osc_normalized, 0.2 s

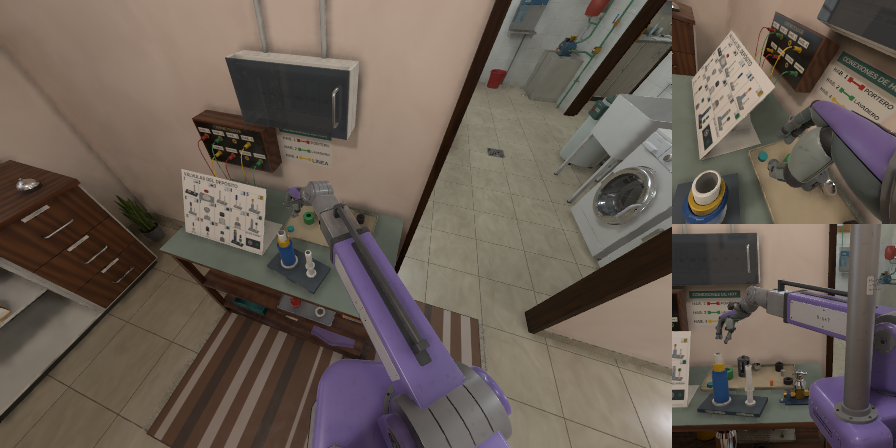R 626 383 249, 0 30 -95, 88 45 14, 33, tips 15 23 122, 24 70 123, 6 71 123, -9 31 78, -19 32 70. Base. Head 4 49. Camera 34 178 863, 65 4 -76, 7 -100 0

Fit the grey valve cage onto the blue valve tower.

[0.247, -0.116, -0.079, -0.012, -0.179, -0.087, 0.30, 0.000, -0.002, 0.005, 0.003, 0.019, 0.003, 0.000, 0.012, 0.006, 0.004, 0.003, 0.012, 0.000, 0.002, 0.008, 0.000, 0.000, 0.000, 0.000, 0.000]
